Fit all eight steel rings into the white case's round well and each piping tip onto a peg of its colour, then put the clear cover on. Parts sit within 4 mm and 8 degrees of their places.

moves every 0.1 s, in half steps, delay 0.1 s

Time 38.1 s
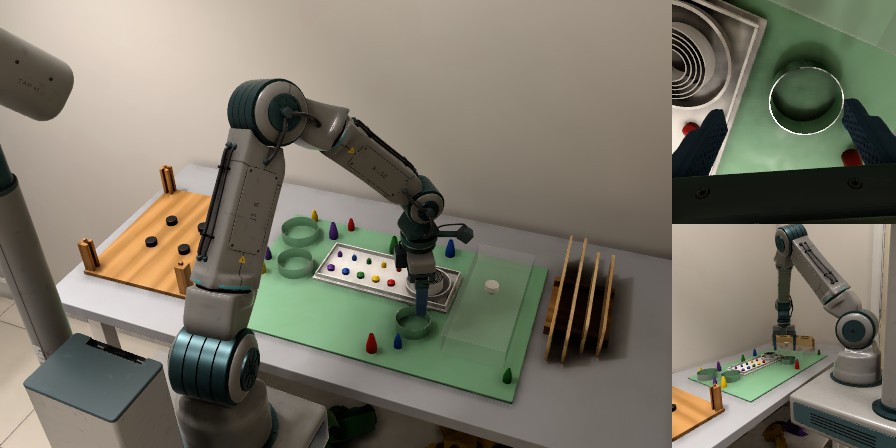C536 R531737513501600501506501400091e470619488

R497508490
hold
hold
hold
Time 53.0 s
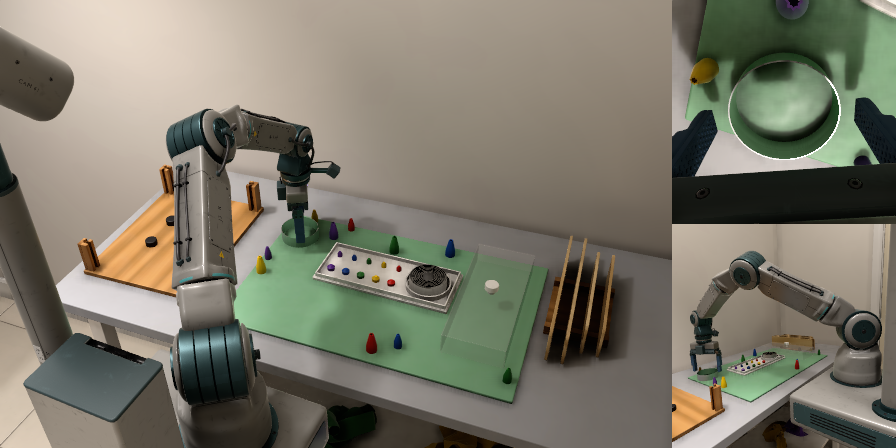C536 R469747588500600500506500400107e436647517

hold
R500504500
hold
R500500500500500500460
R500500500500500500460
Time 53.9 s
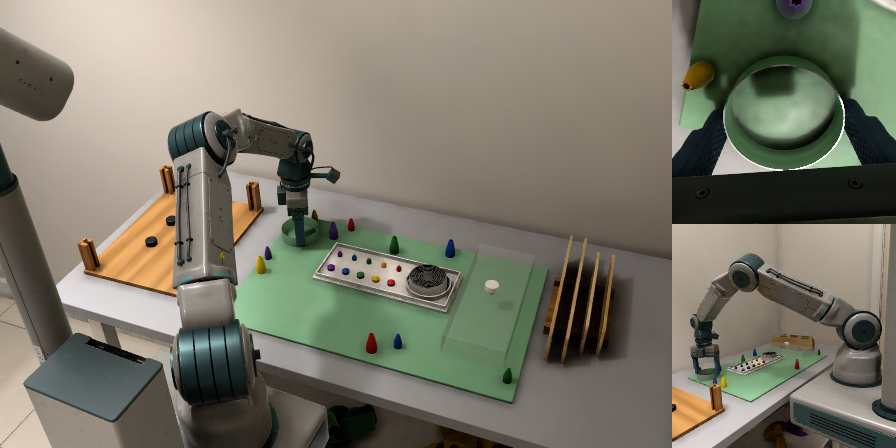C536 R469749589500600500506500400087e437649518

R509438492
R524418482
R549420465e513450469
R572442449
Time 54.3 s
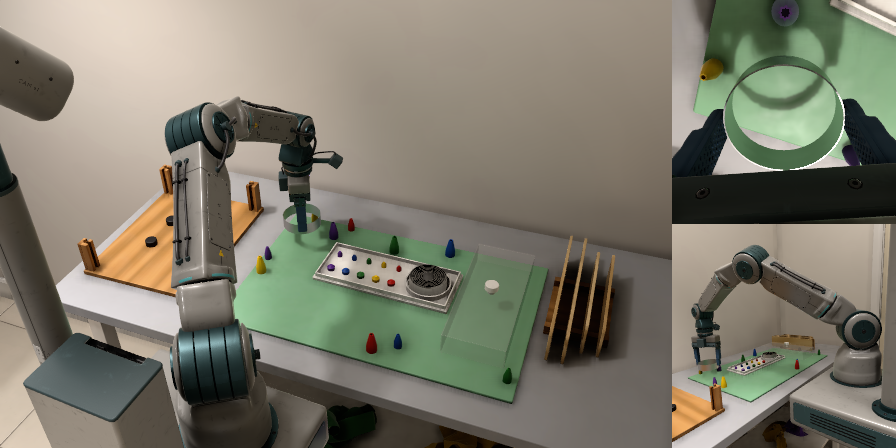C536 R472736587500600501506501400087e437643514

R588470438
R597486433
R599494431
R596496431
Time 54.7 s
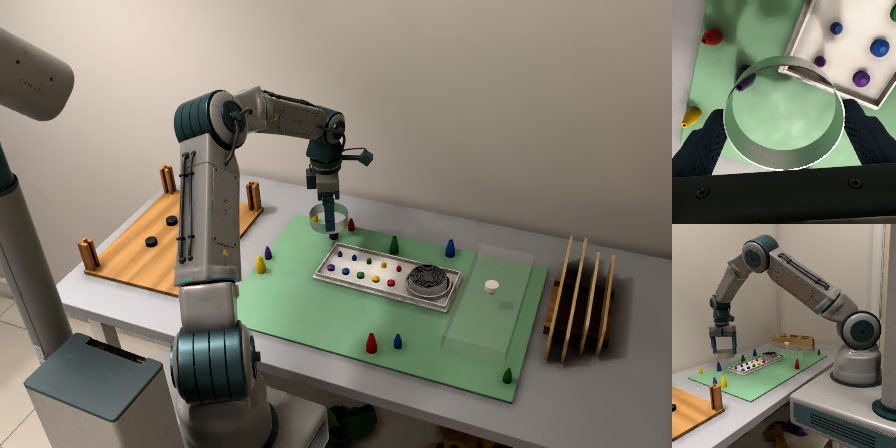C536 R490730574500600501506501400087e444634509

R597498433
R597500433
R597500433
R596500431e548494489
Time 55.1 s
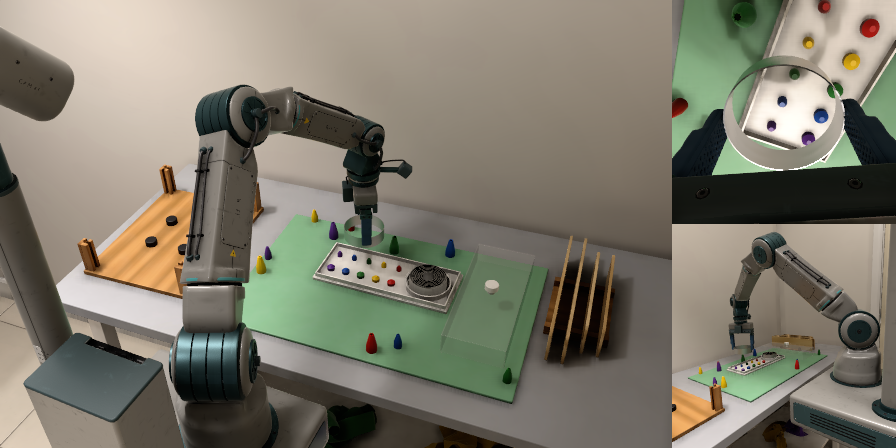C536 R509730560500600500506500400087e454630505

R597502433e549498491
R596506431e554502490
R593512434e559506490
R588522438e557512494
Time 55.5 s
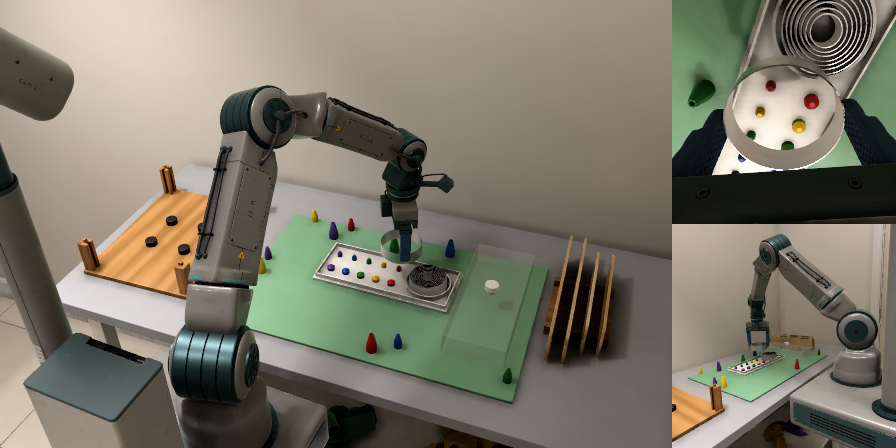C536 R526731548500600500506500400087e464629502

R568532454
R537538475
R511530494
hold
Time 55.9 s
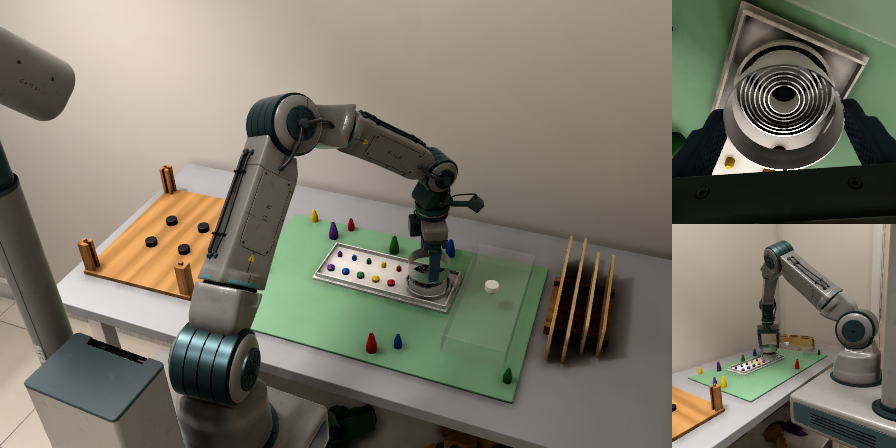C536 R540737538500600500506500400087e474632502

R500502500
hold
hold
R500512500
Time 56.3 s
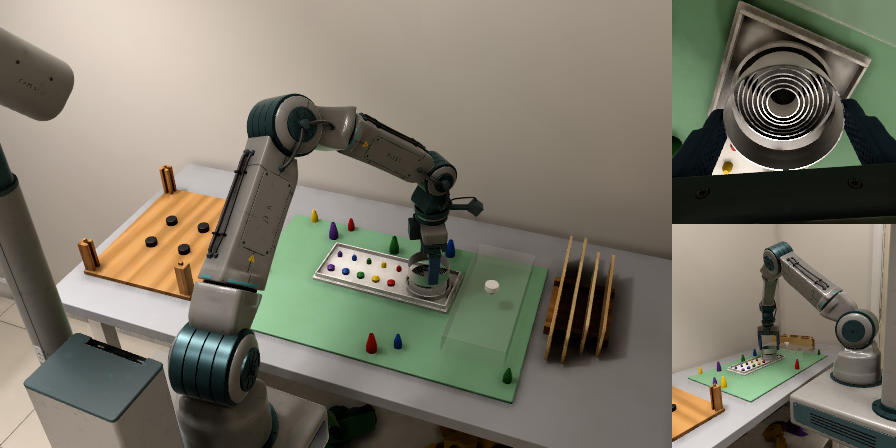C536 R540738538500600500506500400087e474633502

R500524500
R500534500
R498536501
R498532501
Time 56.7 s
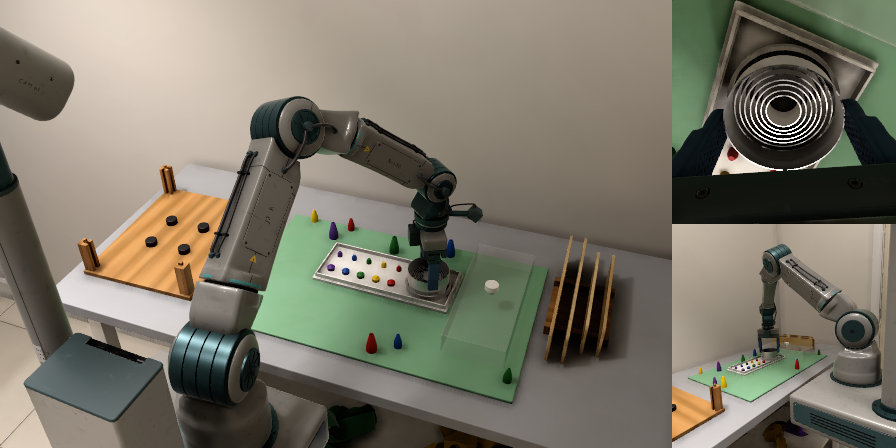C536 R540743538500600500506500400087e475635503

R500522500
R502512499
hold
hold
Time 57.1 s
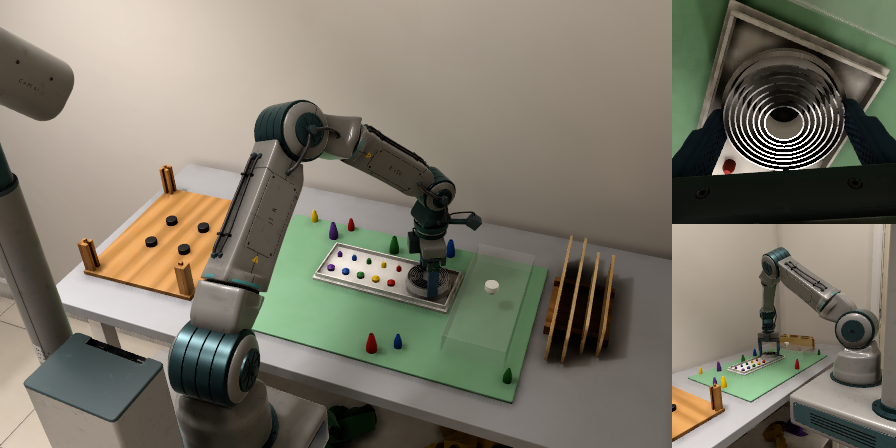C536 R540747538500600500506500400087e476637505

R500500500500500500511
hold
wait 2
R500496500
R500478500
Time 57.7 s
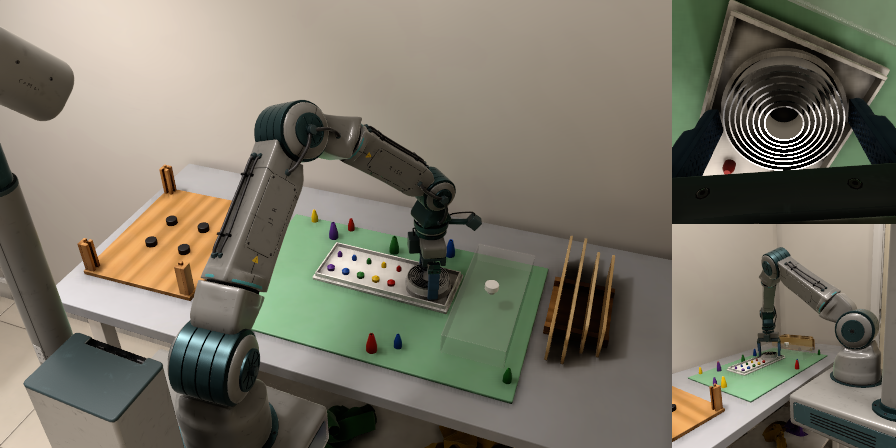C536 R540747538500600500506500400098e476637505

R497458505
R480446527500502500500
R461448553
R444464577500504500500
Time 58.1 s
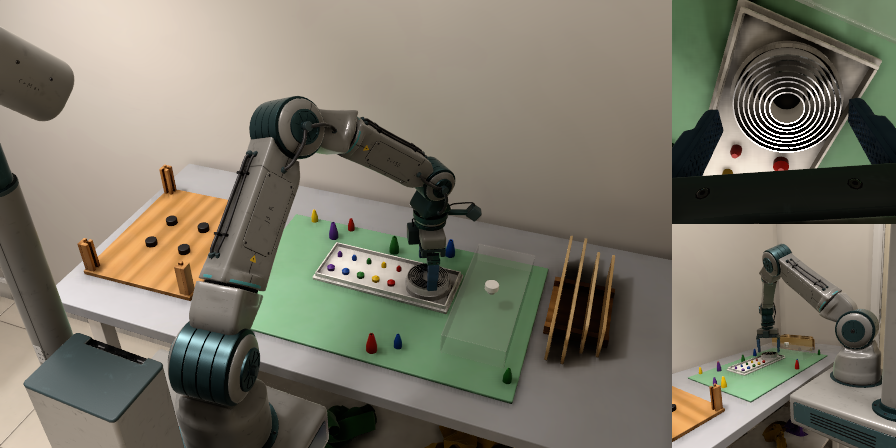C536 R539741540500600500505500400098e474634503

R435480587500504500460
R433494592500504500460
R431498593500504500460e460530533
R431500593501504502479e461536535
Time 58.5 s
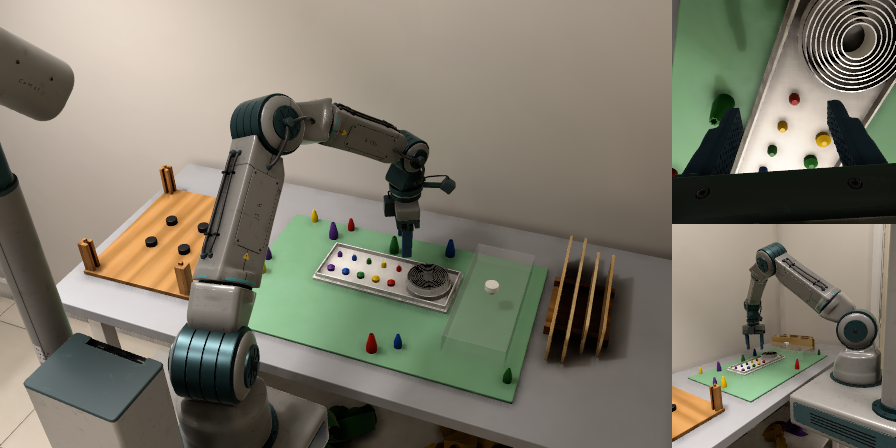C536 R527735557501600500503500400058e466635507

R431500593501504502500
R433500592500504500500
R433502592500504500500
R435508587500504500500
